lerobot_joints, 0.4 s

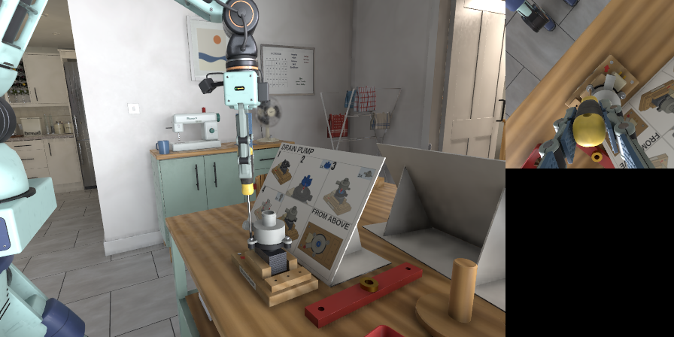R joints 10 24 -6 98 3 59 12, 503 -125 265, 0 0 -100, 50 87 0, 31. Torso joints 369. Base. Camera 287 -657 374, 39 90 -20, 91 -40 -4
{"j1.pos": 9.9, "j2.pos": 23.7, "j3.pos": -6.3, "j4.pos": 98.2, "j5.pos": 3.0, "j6.pos": 58.5, "j7.pos": 12.5, "grip.pos": 23, "t1.pos": 369.3, "forward.pos": 0.0, "left.pos": 0.0, "turn_left.pos": 0.0}

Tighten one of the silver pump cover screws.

{"j1.pos": 1.0, "j2.pos": 24.7, "j3.pos": -17.5, "j4.pos": 98.3, "j5.pos": 8.6, "j6.pos": 58.4, "j7.pos": 64.7, "grip.pos": 16, "t1.pos": 369.2, "forward.pos": -0.1, "left.pos": 0.1, "turn_left.pos": 0.0}
